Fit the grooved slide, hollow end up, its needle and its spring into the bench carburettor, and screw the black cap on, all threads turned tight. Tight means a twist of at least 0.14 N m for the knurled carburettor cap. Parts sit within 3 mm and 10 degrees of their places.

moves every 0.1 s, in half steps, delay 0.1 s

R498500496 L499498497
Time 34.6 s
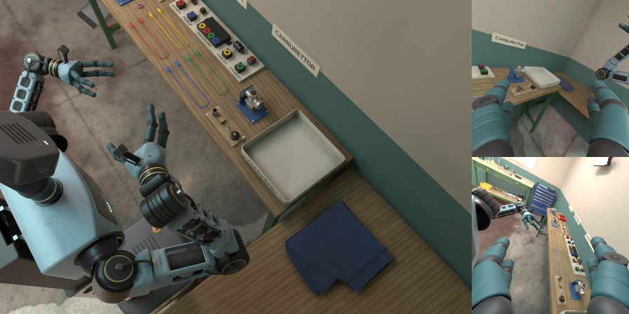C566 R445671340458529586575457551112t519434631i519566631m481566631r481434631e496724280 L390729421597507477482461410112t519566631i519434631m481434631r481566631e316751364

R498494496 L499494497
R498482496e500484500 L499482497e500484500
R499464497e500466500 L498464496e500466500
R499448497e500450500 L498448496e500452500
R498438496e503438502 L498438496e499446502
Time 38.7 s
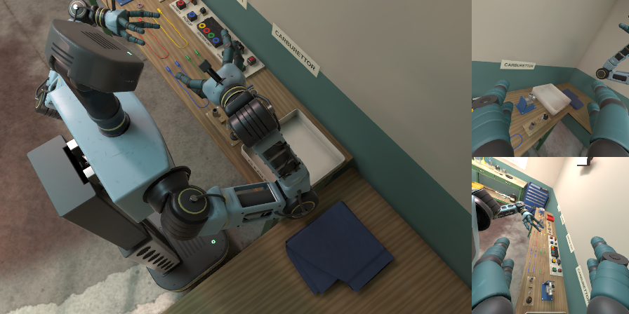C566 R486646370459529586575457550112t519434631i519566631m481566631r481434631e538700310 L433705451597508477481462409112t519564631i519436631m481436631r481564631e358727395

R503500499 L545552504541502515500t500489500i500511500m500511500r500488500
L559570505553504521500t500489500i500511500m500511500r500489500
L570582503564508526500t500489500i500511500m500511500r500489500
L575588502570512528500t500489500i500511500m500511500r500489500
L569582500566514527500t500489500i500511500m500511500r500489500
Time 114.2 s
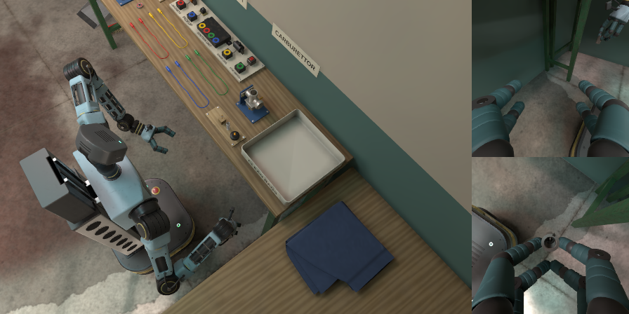C566 R494884334509596528595500469018t519483631i519517631m481506627r481493627e432856273 L418871434587541472469500405080t519548631i519452631m481452631r481548631e337785475

R500446500e500448500 L498446499e500448500
R498448499e499448502 L498448499e500450500
R498446499e500448500 L500446500e500446500
R498448499e500448500 L500448500e500450500
R500448500e500448500 L498448499e500450500
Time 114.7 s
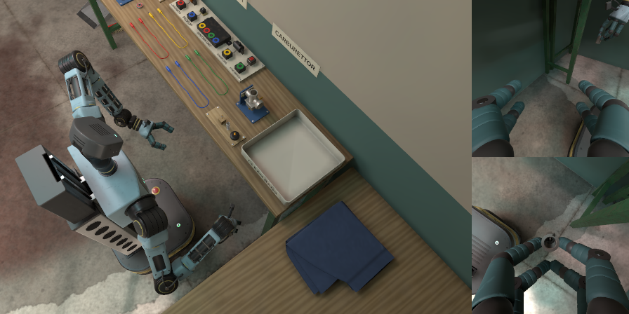C566 R494873334509596528595500469018t519483631i519517631m481506627r481493627e432845273 L418860434587541472469500405080t519548631i519452631m481452631r481548631e337774475

R501446498e500446500 L499446497e500448500
R500446500e500446500 L498448499e499450502
R498450499e497446501 L498452499e497454501
R498458499e494448501 L498458499e493464503
R498466499e496458499 L500466500e494470501
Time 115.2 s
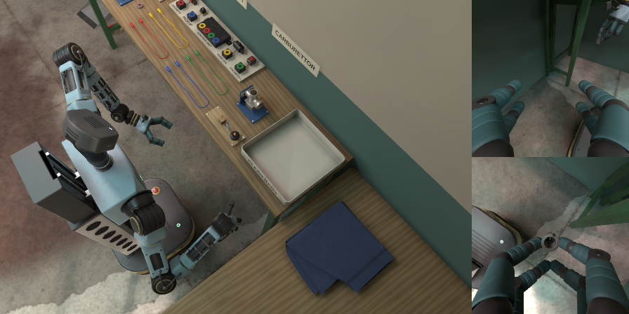C566 R494863334509596528595500469018t519483631i519517631m481506627r481493627e432834273 L418851434587541472469500405080t519548631i519452631m481452631r481548631e336764475

R498476499e497470501 L500474500e497478501
R498484499e500484500 L500484500
Re500492500
hold
hold
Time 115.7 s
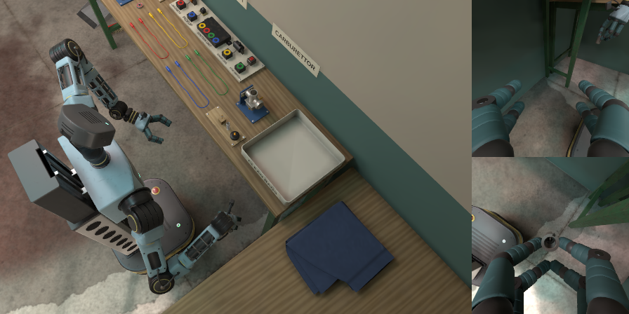C566 R494860334509596528595500469018t519483631i519517631m481506627r481493627e432830273 L418847434587541472469500405080t519548631i519452631m481452631r481548631e336761475

hold
L498496499
R500494500 L498492499
R500486500e500488500 L498486499e500488500
R500478500e500478500 L498480499e500480500
R498470499e500468500 L498472499e497474501
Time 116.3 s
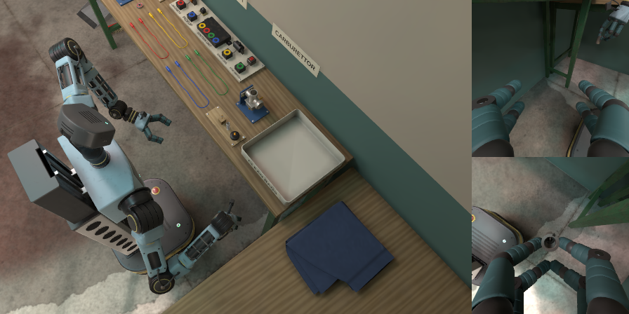C566 R494858334509596528595500469018t519483631i519517631m481506627r481493627e432829273 L418845434587541472469500405080t519548631i519452631m481452631r481548631e336759475

R498464499e498462499 L498464499e500466500
R499454497e500454500 L500454500e500456500
R499446497e500448500 L500446500e500446500
R498440499t500510497i500482493e502446501 L498440499e503438499
R498434499e504446501 L498432499e507430497
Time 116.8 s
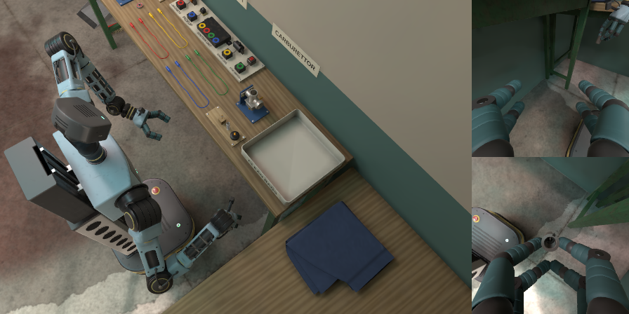C566 R494847333509596528595500469018t519483631i519517631m481506627r481493627e432819273 L418834434587541472469500405080t519548631i519452631m481452631r481548631e336750475

R500434500e504446501 L498434499e506432499
R500438500e504444501 L498438499e503436499
R500442500e500444500 L499444497e500446500
R498442499e500444500 L499442497e500444500
R498442499e500444500 L498442499e500444500
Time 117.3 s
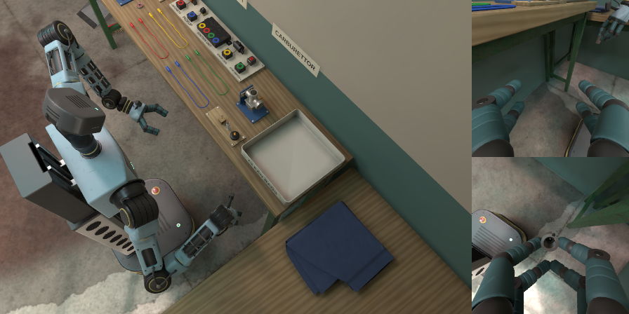C566 R494835334509596528595500469018t519483631i519517631m481506627r481493627e432807273 L418822434587541472469500405080t519548631i519452631m481452631r481548631e337736475

R498442499e500444500 L498442499e500442500
R498446499e500444500 L498446499e499448502
R498446499e500444500 L498446499e500448500
R498444499e500446500 L498444499e500444500
R498444499e500446500 L500444500e500444500
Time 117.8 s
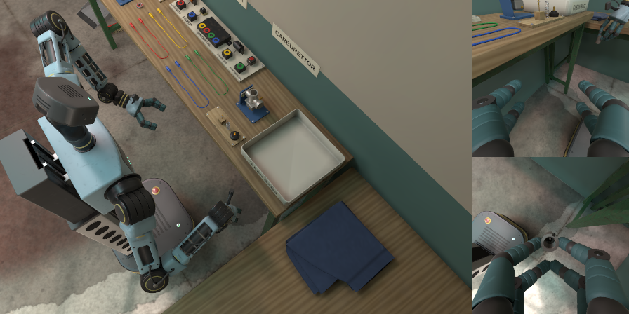C566 R494824334509596528595500469018t519483631i519517631m481506627r481493627e432796273 L418811434587541472469500405080t519548631i519452631m481452631r481548631e337725475

R498446499e500446500 L500446500e500448500
R498448499e500446500 L498448499e499450502
R498444499e500446500 L498444499e500446500
R498444499e500446500 L498444499e500446500
R500444500e500446500 L499444497e500446500
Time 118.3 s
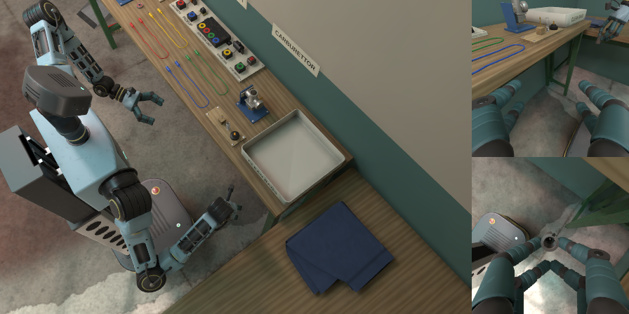C566 R494812334509596528595500469018t519483631i519517631m481506627r481493627e432784273 L418799434587541472469500405080t519548631i519452631m481452631r481548631e337713475

R500444500e502446501 L499444497e500444500
R498444499e500446500 L498444499e500446500
R499446497e500446500 L498446499e500446500
R499448497e498446499 L498448499e500450500
R498446499e500446500 L498446499e500446500
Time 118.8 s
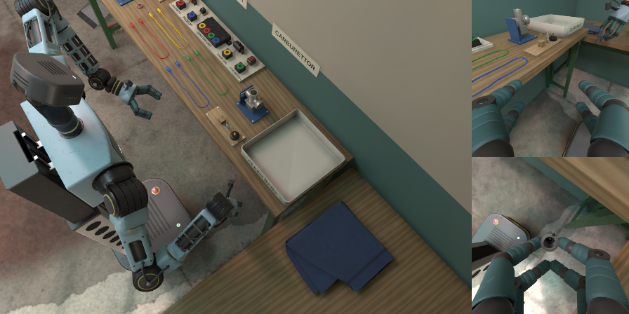C566 R494801334509596528595500469018t519483631i519517631m481506627r481493627e432773273 L418788434587541472469500405080t519548631i519452631m481452631r481548631e337702475

R498446499e500446500 L498446499e500448500
R498444499e500446500 L498444499e500444500
R498446499e500446500 L498446499e500448500
R498446499e500446500 L498446499e500448500
R498446499e500446500 L498446499e500448500
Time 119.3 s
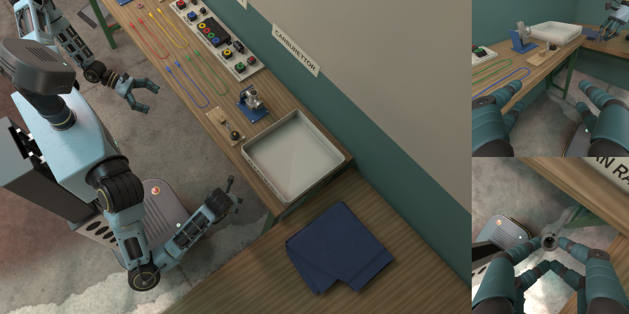C566 R494790334509596528595500469018t519483631i519517631m481506627r481493627e432762273 L418777434587541472469500405080t519548631i519452631m481452631r481548631e337691475

R498446499e500446500 L498446499e500446500
R498446499e500446500 L498446499e500448500
R498444499e500446500 L498444499e500446500
R498444499e500446500 L498444499e500446500
R498444499e500446500 L498444499e500446500
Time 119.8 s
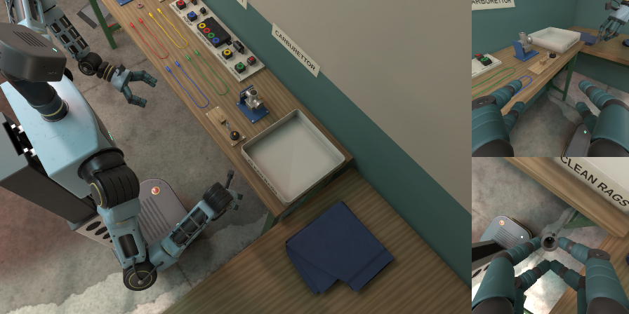C566 R494778334509596528595500469018t519483631i519517631m481506627r481493627e432750273 L418765434587541472469500405080t519548631i519452631m481452631r481548631e337679475

R498444499e500446500 L499444497e500446500
R498446499e500446500 L499446497e500448500
R498446499e500446500 L498446499e500448500
R499448497e500446500 L498448499e500450500
R499450497e497448501 L498450499e497452501
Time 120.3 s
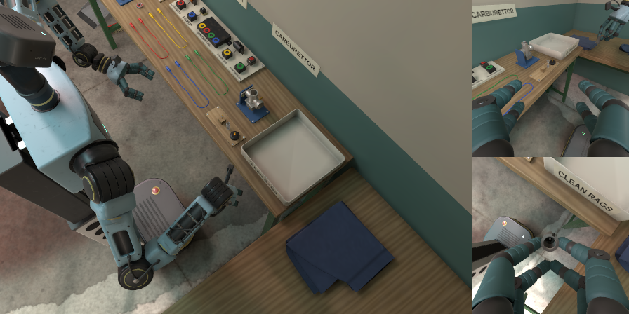C566 R494766334509596528595500469018t519483631i519517631m481506627r481493627e432739273 L418753434587541472469500405080t519548631i519452631m481452631r481548631e337668475

R498456499e497448501 L498456499e494462501
R498464499e496454499 L498464499e493468503
R498472499e497466501 L498472499e496476502
R498480499e497478501 L498482499e499482502
Le497490501
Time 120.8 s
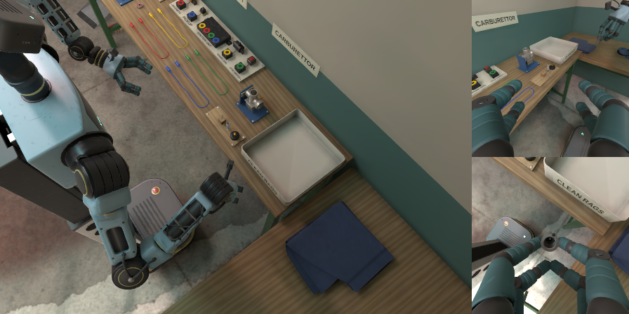C566 R494760334509596528595500469018t519483631i519517631m481506627r481493627e432730273 L418747434587541472469500405080t519548631i519452631m481452631r481548631e336662475

L498494499
hold
hold
hold
B501499500
B506494500
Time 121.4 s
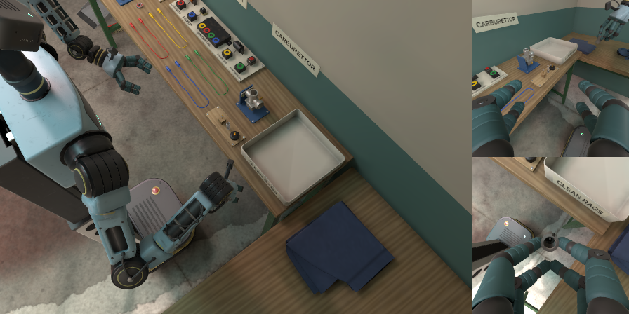C566 R494760334509596528595500469018t519483631i519517631m481506627r481493627e432730273 L418746434587541472469500405080t519548631i519452631m481452631r481548631e336661475

B514484500
B524473501
B532465501
B537460500
B539457500
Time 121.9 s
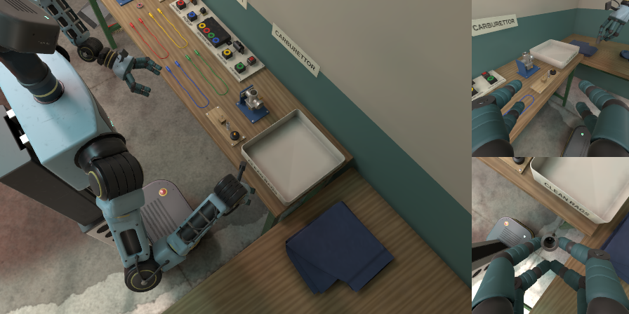C566 R514759329509595528595500469018t519483631i519517631m481506627r481493627e452730269 L438746430587541472469500405080t519548631i519452631m481452631r481548631e355661471

B537459501
B533464501
B525472500
B516481500
B507492500
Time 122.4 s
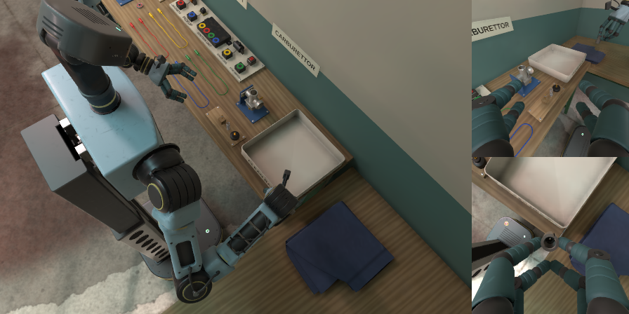C566 R538760325508596528595501469018t519483631i519517631m481506627r481493627e475730264 L462747425587541472469500405080t519548631i519452631m481452631r481548631e379661466

hold
hold
hold
hold
hold
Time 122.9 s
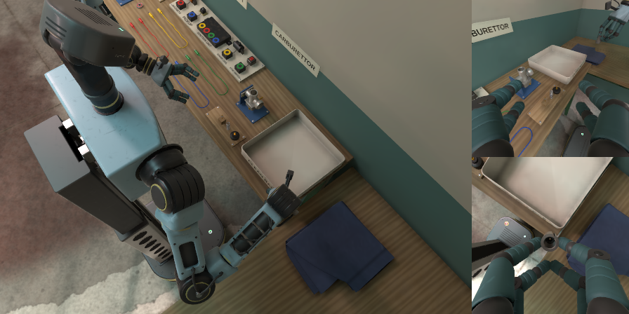C566 R537759325509596528595500470018t519483631i519517631m481506627r481493627e476730264 L461746425587541472469500405080t519548631i519452631m481452631r481548631e379661466

hold
hold
hold
hold
R496498514
